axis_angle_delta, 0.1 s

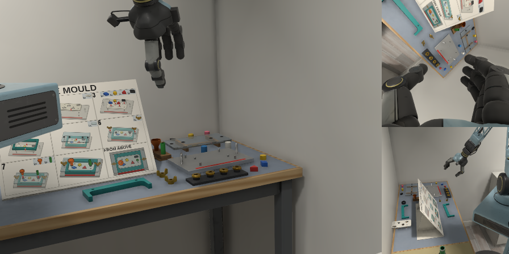R 562 -126 1123, 53 8 -84, 83 15 54, 84, tips 0 -55 176, 30 52 178, 0 52 178, -30 52 178. Camera -428 -617 1198, 90 39 -21, 39 -92 -5

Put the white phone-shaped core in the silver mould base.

position: 1.4 2.6 0.4; rotation: -0.59 -0.02 0.81 7.5; gripper: 8.4; index: 0.0 0.0 0.0; middle: 0.0 0.0 0.0; ring: 0.0 0.0 0.0
